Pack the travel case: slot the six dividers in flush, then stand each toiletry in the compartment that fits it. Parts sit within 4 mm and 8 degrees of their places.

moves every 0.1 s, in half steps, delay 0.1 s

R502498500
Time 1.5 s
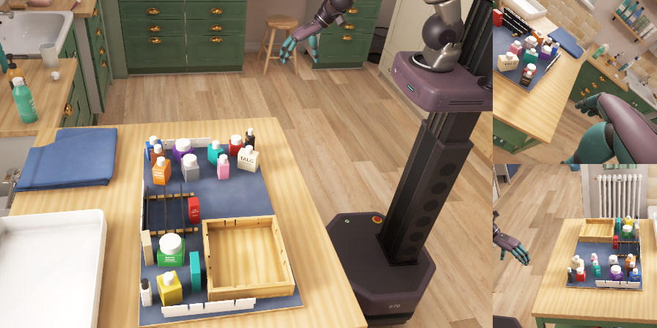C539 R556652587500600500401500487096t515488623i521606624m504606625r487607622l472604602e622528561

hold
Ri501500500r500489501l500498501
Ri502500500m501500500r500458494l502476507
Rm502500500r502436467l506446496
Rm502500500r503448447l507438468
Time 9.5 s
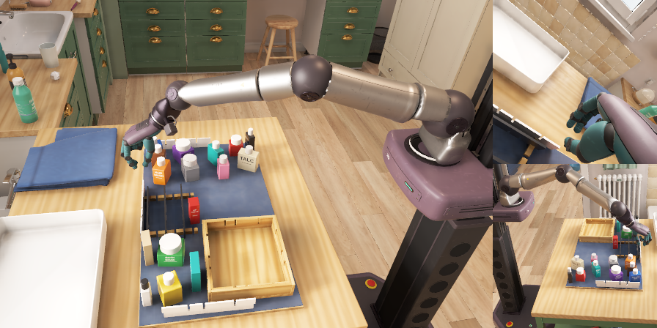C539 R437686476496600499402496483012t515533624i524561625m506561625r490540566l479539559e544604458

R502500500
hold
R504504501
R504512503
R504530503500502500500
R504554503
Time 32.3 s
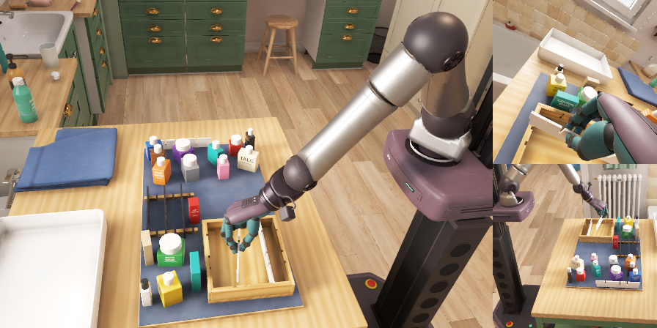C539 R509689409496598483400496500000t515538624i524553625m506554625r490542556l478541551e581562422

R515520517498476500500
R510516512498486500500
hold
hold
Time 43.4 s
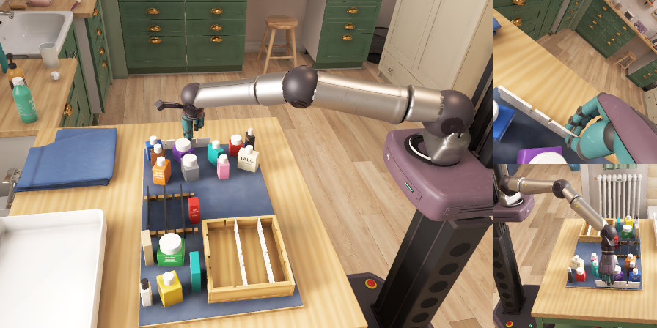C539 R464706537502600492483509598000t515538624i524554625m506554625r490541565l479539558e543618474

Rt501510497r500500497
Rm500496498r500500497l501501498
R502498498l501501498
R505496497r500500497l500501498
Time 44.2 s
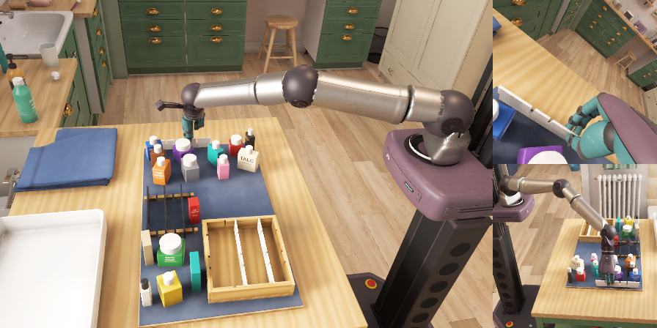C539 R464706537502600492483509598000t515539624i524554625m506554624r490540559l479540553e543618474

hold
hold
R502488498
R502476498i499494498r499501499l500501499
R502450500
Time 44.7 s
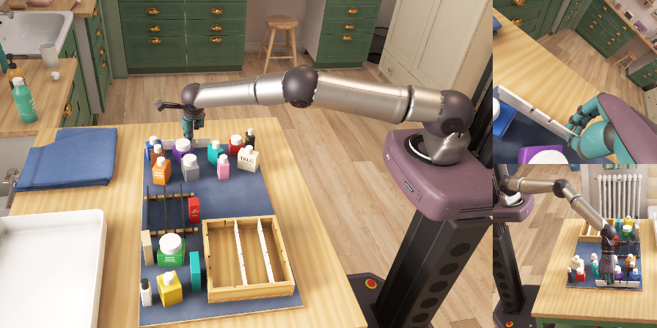C539 R464706537502600492483509598000t515539624i523554625m506554624r490541557l478541552e543618474

R502426498
R503402496500498502500
R506388489500496500500
R514390470500488500500
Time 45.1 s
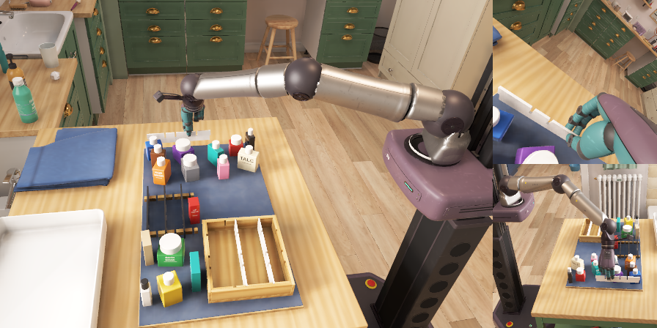C539 R464694536501600491482509598000t515539624i524554625m506554624r490542556l478542551e544607472

R521402447500480500500
R529428418500468500500
R537452395500458500500
R543474378500452500500
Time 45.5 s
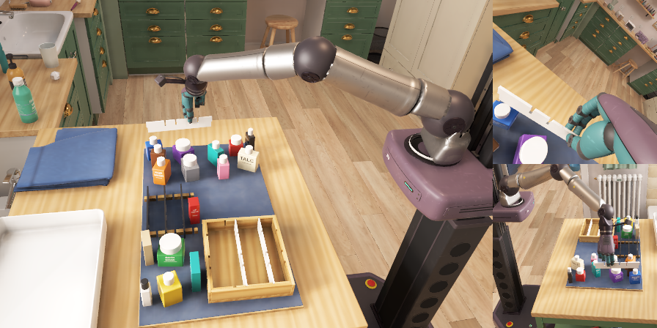C539 R466680530502600492473508596000t515539624i524554625m506554624r490542556l478542551e547595465

R547488369500450500500
R547494367500448498500
R547498365500448498500
R547498365500446500500
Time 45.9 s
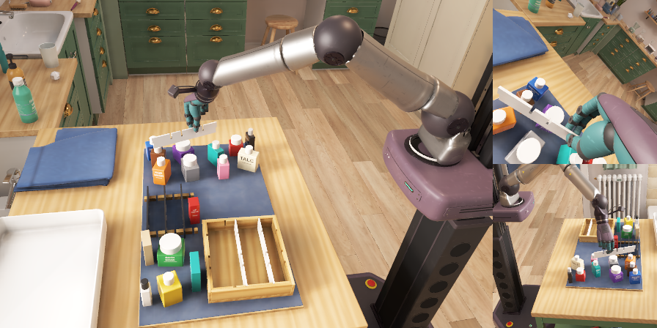C539 R474677508504600493446508584000t515539624i524554625m506554624r490542556l478542551e557576452

R547498365498446500500
R547498365498446500500
R547498367498448500500
R547500367500448500500
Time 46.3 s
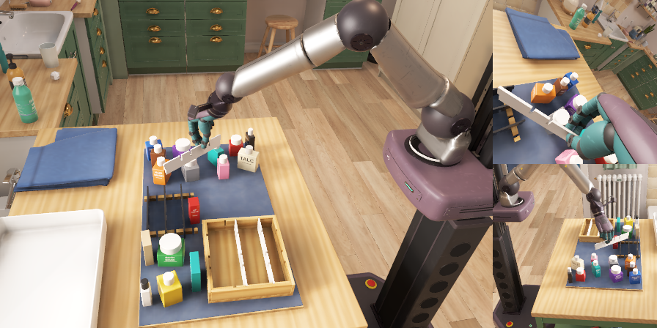C539 R481677486507600494424509564000t515539624i524554625m506554625r490542556l478542551e565566447

R545500366500448500500
R545498366500446500500
R547498367498446500500
R547500367498446500500
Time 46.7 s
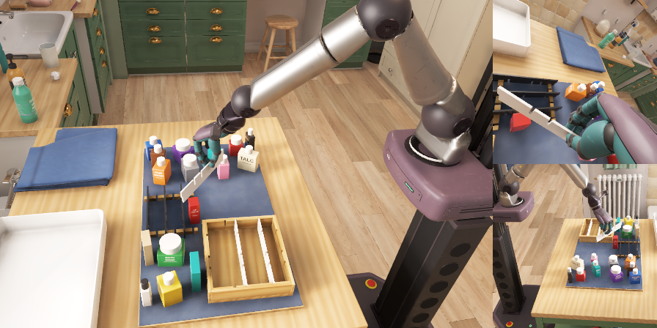C539 R488677465508600497409508540000t515539624i524554625m506554625r490542556l478542551e572560444

R547508367498448500500
R547524367500448500500
R547540369500448500500
R543556378498452500500
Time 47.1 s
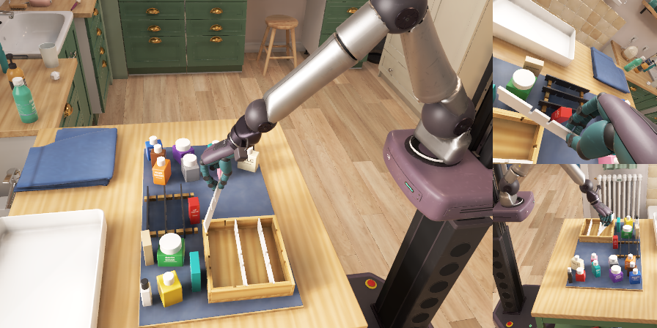C539 R495679444508600499401508512000t515539624i524554625m506554625r490542556l478542551e575558442

R540566392498456500500
R531558416498466500500
R524544442498476500500
R513524466
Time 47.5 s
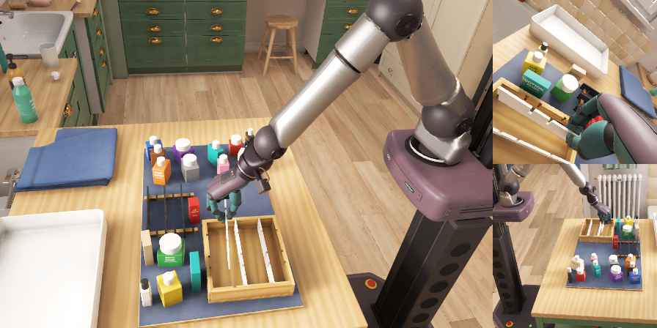C539 R501689427509600501401509489000t515539624i524554625m506554625r490542556l478542551e572562439

hold
hold
R502500500500498502500
hold
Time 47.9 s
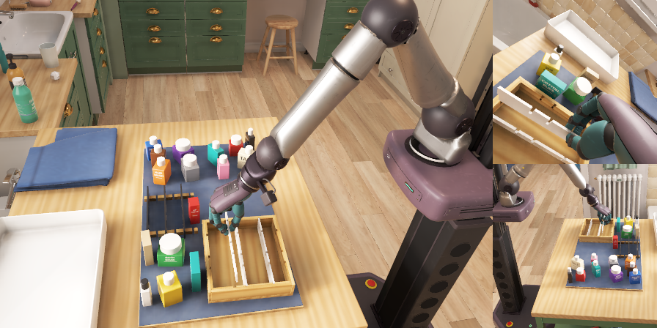C539 R502691424509600501401509485000t515539624i524554625m506554625r490542556l478542551e571563439

hold
R504498503500500500500
hold
R504502503497502504500
R504506503494502509500
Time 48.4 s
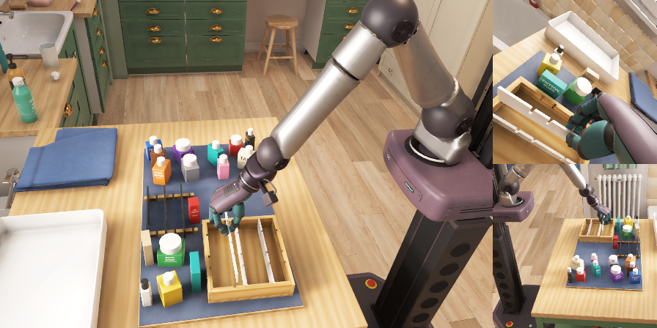C539 R502691424508600501402508485000t515539624i524554625m506554625r490542556l478542551e571563439

R503510505491504515500
R503510505489504514500
R503510505492502511500
R503512505
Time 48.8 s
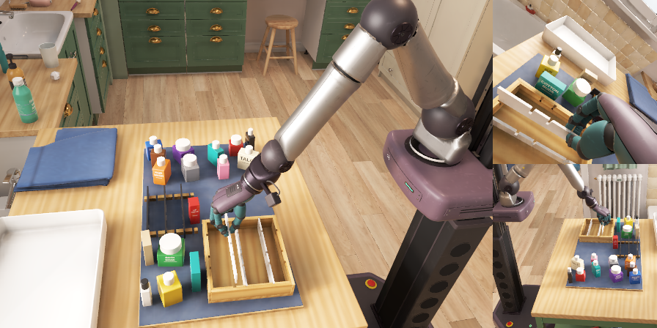C539 R502693424503600497401502486000t515539624i524554625m506554625r490542556l478542551e570564438

R504512503
R502514502
R502514502
R502514502
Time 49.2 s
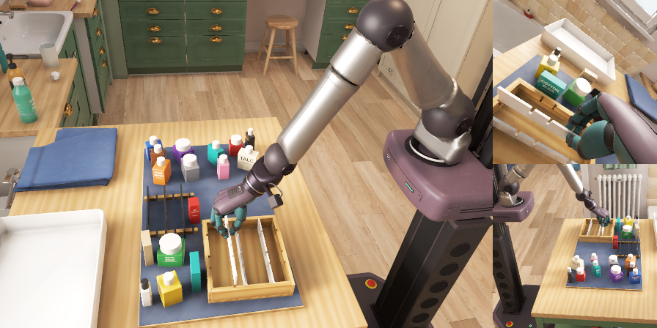C539 R502695424500600495401499486000t515539624i524554625m506554625r490542556l478542551e569566438

R502514502
R502512502
R502510502
R502508502
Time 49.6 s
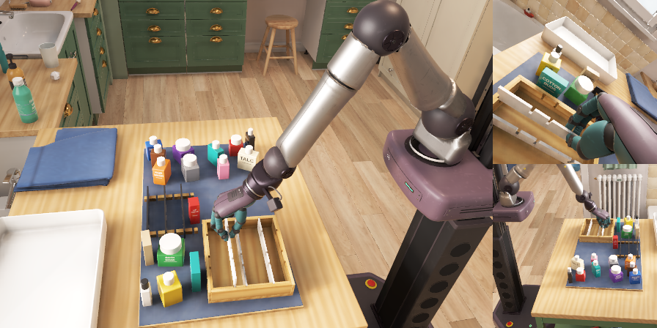C539 R502697424500600495401500486000t515539624i524554625m506554624r490542556l478542551e568567437

hold
R502504502
R502504502
R501504504
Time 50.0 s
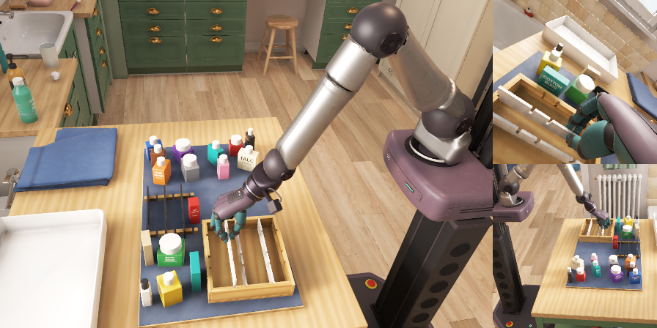C539 R502699424500600495401499486000t515539624i524554625m506554625r490542556l478542551e567568437

R501504504
R502502502502500502500
R502502500504500501500
R502500498506500501500
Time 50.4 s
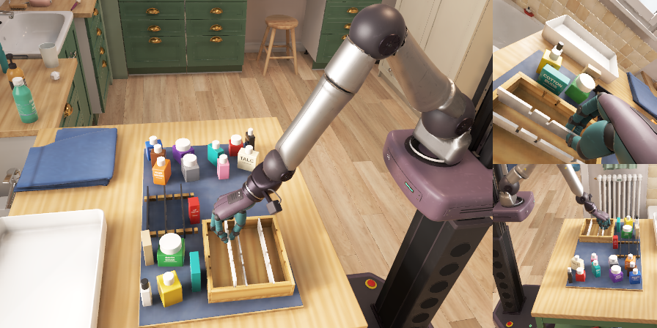C539 R502700425500600496401499486000t515539624i524554625m506554625r490542556l478542551e567569436

R502500498506500501500i498493497m500497499r500501500
R502498498506500501500
hold
hold
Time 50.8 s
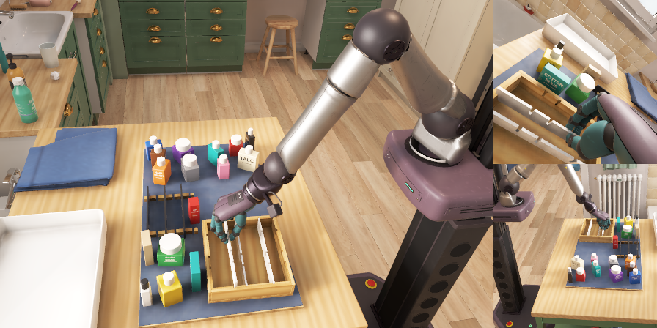C539 R502700424499600499401499486000t514539624i523553625m506554625r490543556l478542551e568569432

hold
hold
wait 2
R502500502
R501502504
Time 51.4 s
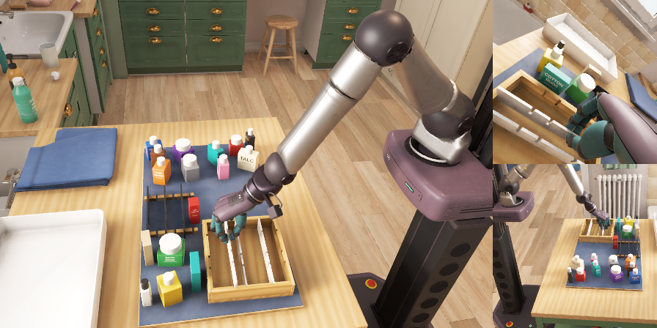C539 R502700424499600500401499487000t514539624i523553625m506554625r490543556l478542551e568569432

hold
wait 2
R502498502
R502492502
R502486502
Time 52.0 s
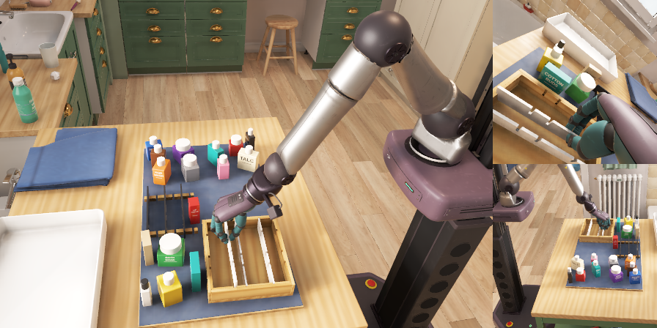C539 R502700425499600500401499486000t514539624i523553625m506554625r490543556l478542551e568569432

R502482502
R502482502
R502486502t502509497i499494498m500495498
hold
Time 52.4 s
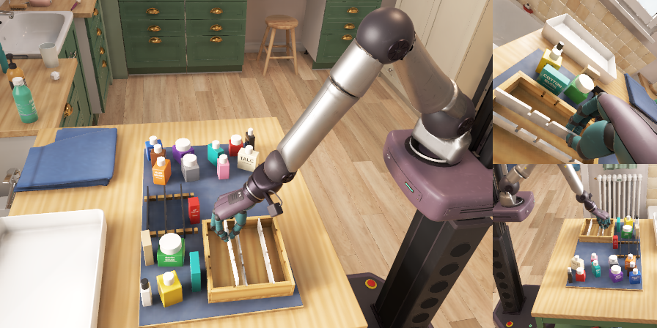C539 R502698425499600500401499486000t514539624i523553625m506555625r490543556l478542551e569568432

hold
hold
hold
R502500502496504501500
R502502502493506503500
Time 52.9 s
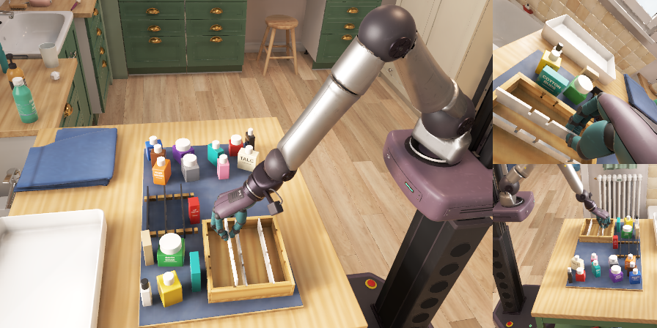C539 R502697425499600500401499486000t515539624i523553625m507554625r490543556l478542551e569567433

R502502502493504503500
R502504502
R502504502
R502504502
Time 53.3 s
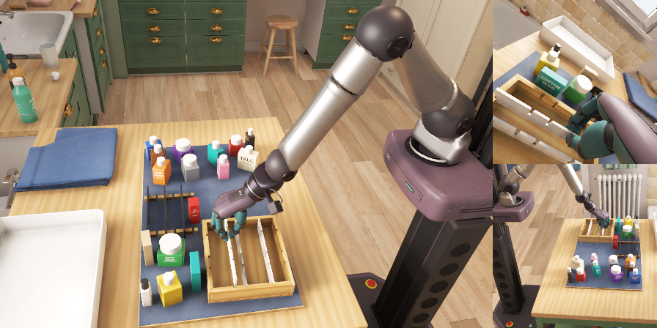C539 R502698425498600497401498489000t515539624i523553625m507554625r490543556l478542551e568568433

R502504502
R502504502
R502504502
R502504502
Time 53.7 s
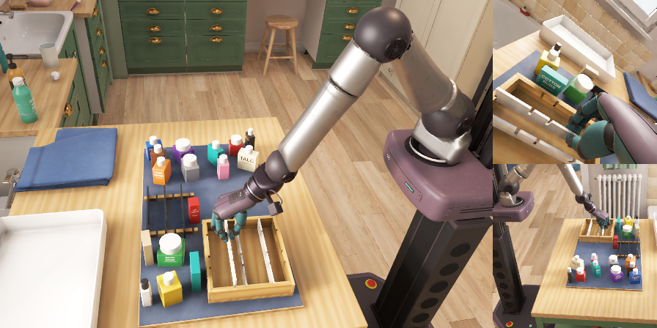C539 R502699425498600496401498489000t515539624i523553625m507554625r490543556l478542551e568568433

R501502504
R501502504
R502502502502500500500
R502502500504500501500
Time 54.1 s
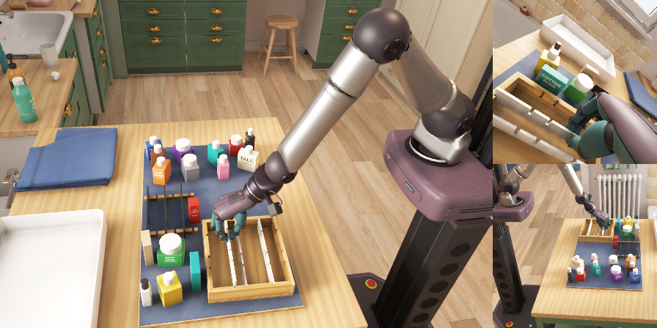C539 R502700425498600497401498489000t515539624i523553625m507554625r490543556l478542551e567569433

R502502498506500501500
R502500498506502501500
hold
hold
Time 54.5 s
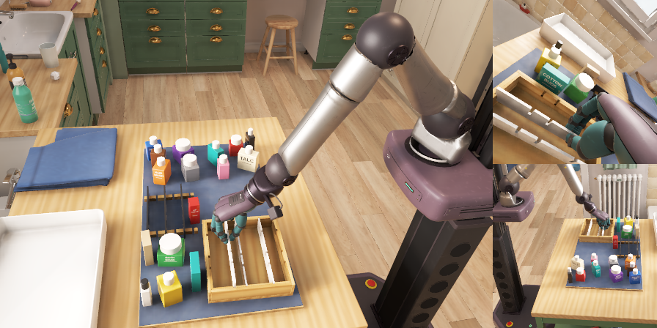C539 R502700424498600500401498489000t515539624i523553625m507554625r490543556l478542551e569570429

hold
hold
R502500502
R502502502
R502506502
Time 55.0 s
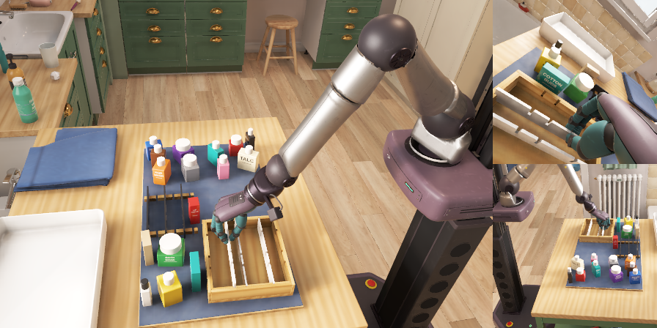C539 R502700424498600500401498489000t515539624i523553625m507554625r490543556l478542551e569570428

R502510502
R502512502
R502514502
R502514502
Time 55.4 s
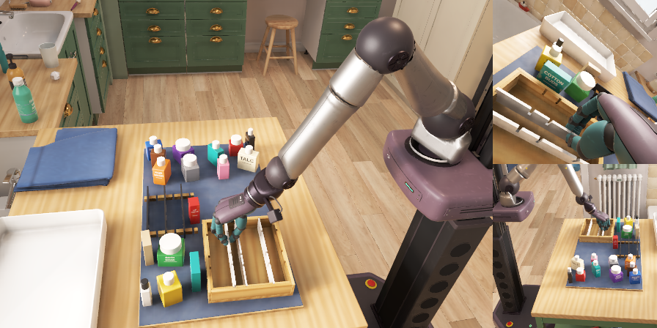C539 R502702424498600500401498489000t515539624i523553625m507554625r490543556l478542551e568571428

R502512502
R502508502
Rt502508497i499495498
Rt501504499i500497499m499498499
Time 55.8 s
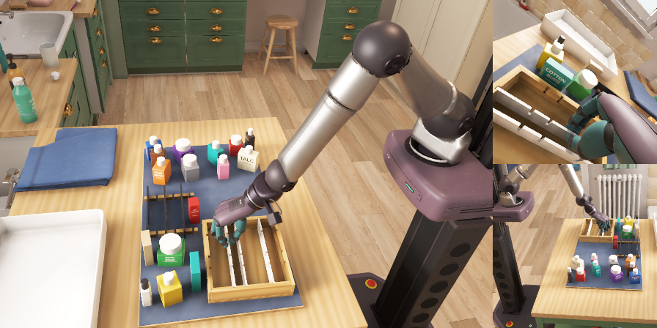C539 R502704424497600500401497489000t515539624i523553625m507554625r490543556l478542551e567573428

Rt500499500i500501500m500501500
R502498502t500498500i500503500m500503500
Rt500497500i500504500m501504500
Rt500497500i500503500
Rt500499500i500503500m500503500r500499502l500499501
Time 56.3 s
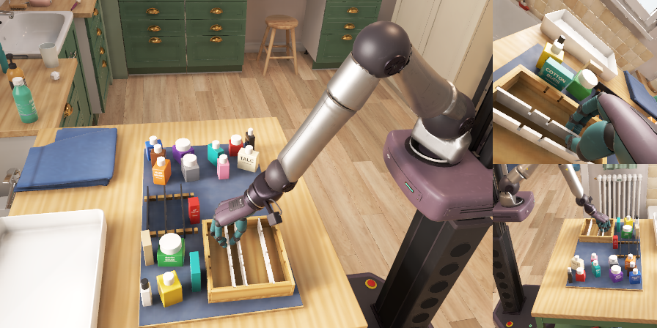C539 R502704424498600500401498489005t515536624i524556625m507557625r490543556l478542551e567573428

Rt500499500i500502500r500500504l501498503
Rm499501500r500499504l501498506
Ri500501500r500498506l500499504
R502492500r500498505
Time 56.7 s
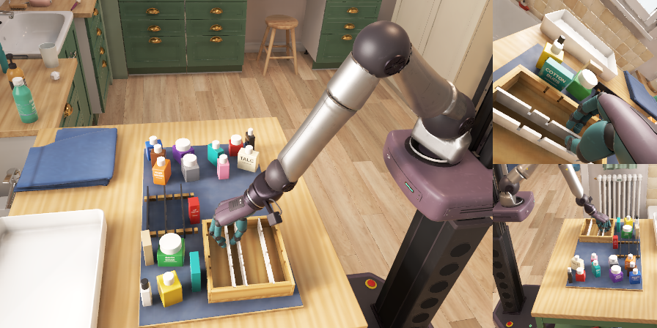C539 R502704425498600500401498489009t515535624i524559625m507560625r490541561l478540556e567573428

R502482502r500499505l500500502
R499462504r500500502
R495440507t500498500i500501500m500501500r500500502
R480428518500498502500l500500502
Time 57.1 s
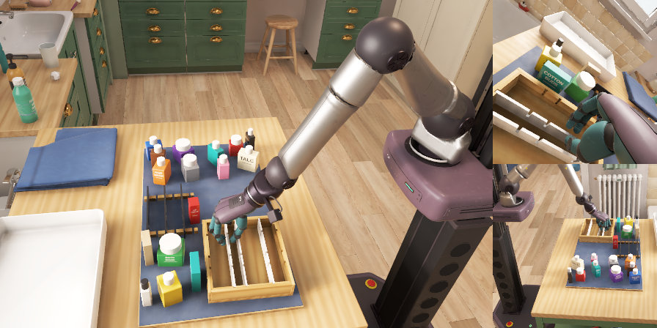C539 R501699425497600500401497489010t515535624i524559625m506560625r490540565l478540558e569569429

R459426533
R435442552
R409460570500496500500l501499501
R394480581
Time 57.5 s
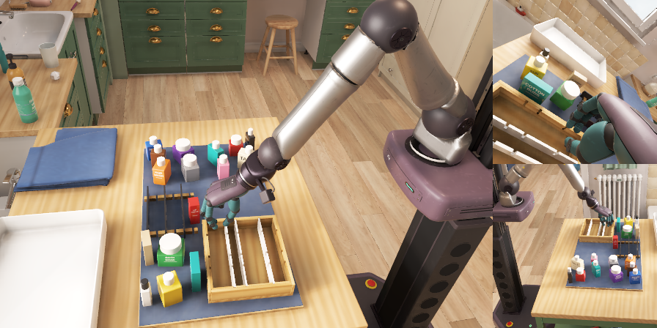C539 R493690431497600500401497488012t515533624i524560625m506560625r490540566l478540559e569565440

R384490589500494502500
R382494591498494502500
R380496592
R386496590498496502500
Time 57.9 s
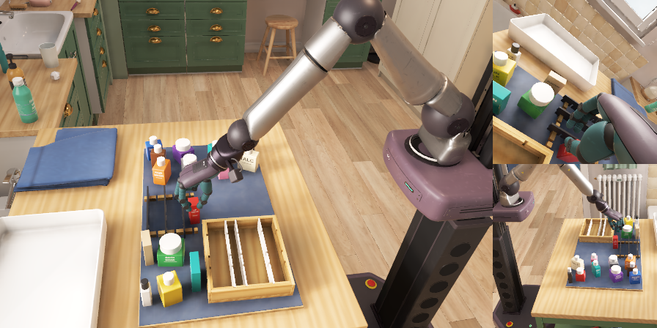C539 R474689444497600500401497485012t515533624i524560625m506560625r490540566l479539560e560571462

R396496583499496504500
R415496567499496504500
R439496549
R463498531
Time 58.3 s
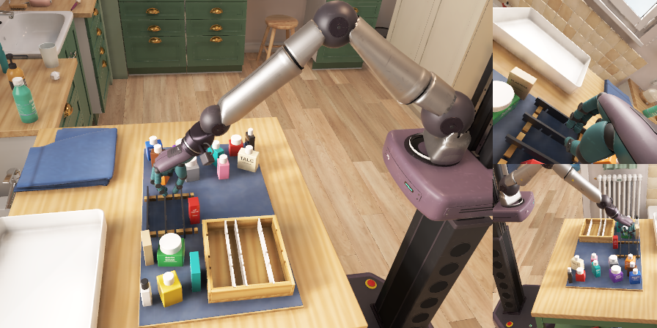C539 R460689454496600499402496483012t515533624i524560625m506561625r490540566l479539560e555579474

hold
R493498507
hold
hold
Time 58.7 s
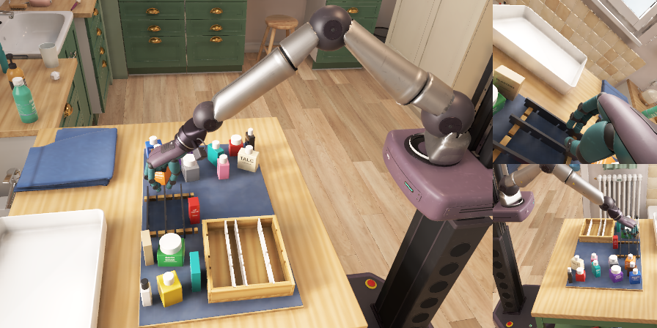C539 R456689457496600499402495483012t515533624i524560625m506561625r490540566l479539560e554583479

hold
R502524500
R502552500
R502572500
R502576500
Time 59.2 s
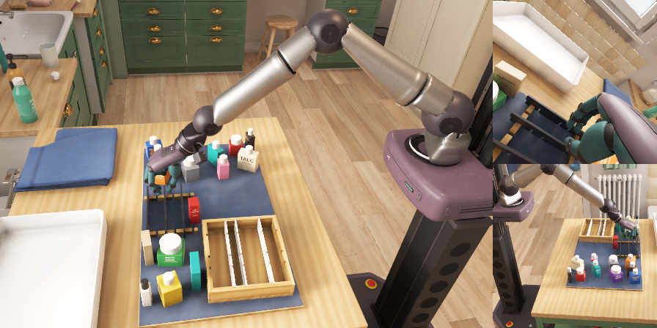C539 R456695457496600499402496483012t515533624i524560625m506561625r490540566l479539560e552587479

R504566501
R504552501
R502534500
R502520500t500503500i500496500m500495500
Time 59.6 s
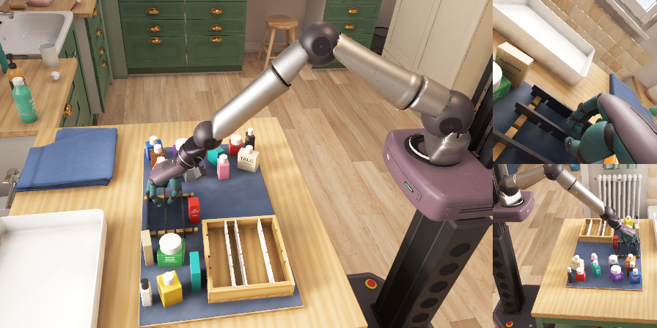C539 R456704457496600499402495483012t515533624i524560625m506561625r490540566l479539560e549593478

R502512498
Ri500495500
R502502498t500503501i500495500m500495500
R502500500i500495500m500495500
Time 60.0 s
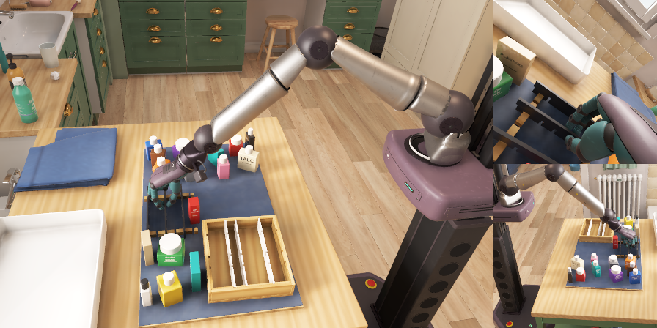C539 R456706457496600499402495483004t515536624i524556625m506556625r490540566l479539560e549594478

Rt500503500i500495500m500495500
Ri499499500m500500499
Rt501507497i499498498m499498498r500500498l500500499
Rt501512495i498496497m499496497r500500497l501500497
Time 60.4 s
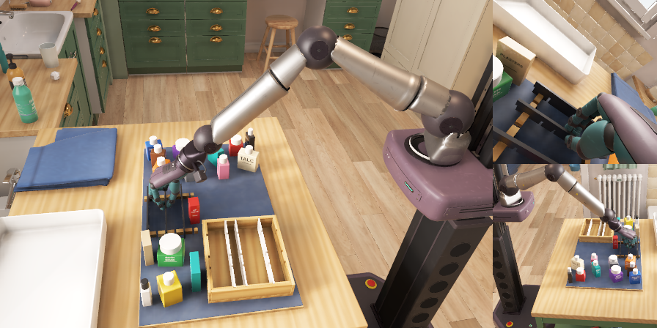C539 R456706457495600499402495483001t515537625i524553626m506554625r490540566l479539560e549595478

R502498500t501511496
R502488500i499495498m500495498r500500497
R502474500r500500497l501500497
R507450497500502500500
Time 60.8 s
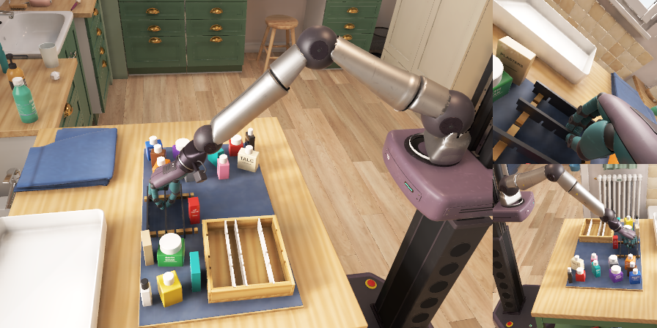C539 R456705457495600499402495483000t515538624i524553625m506553625r490540562l479539556e549594478

R512426492500508500500r500500497
R524404482500516500500r500500497l500500498
R538394473500526500500
R552400463500538498500
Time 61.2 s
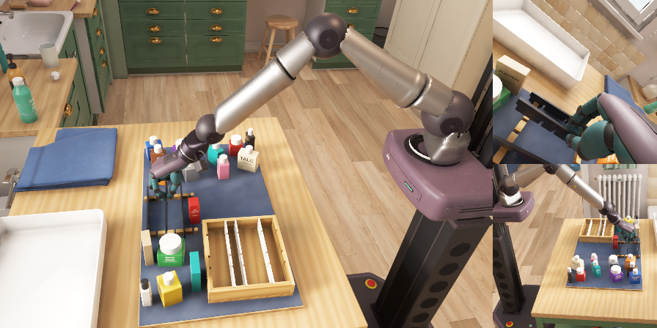C539 R458694456495600499401495487000t515538624i524553625m506553625r490539559l479539554e552586474

R561416459500546498500r500501498l500501498
R568442454500552500500
R568464454500554500500
R570480455502554500500r500501499l500501499
